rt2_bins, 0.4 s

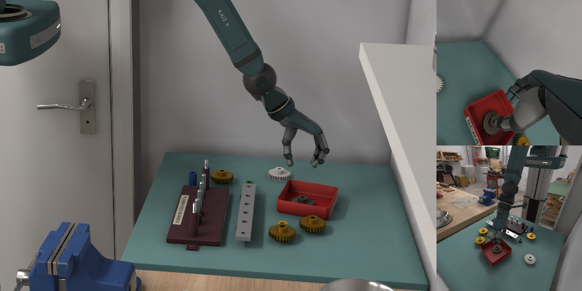R 718 147 109, 1 0 -100, 98 20 1, 41, tips 15 19 125, 21 75 125, 4 74 125. Camera 639 -1455 775, -7 93 -37, 100 9 3

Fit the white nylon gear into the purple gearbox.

0 104 197 136 128 128 156 148 128 128 128 128 127 128 128 128 128
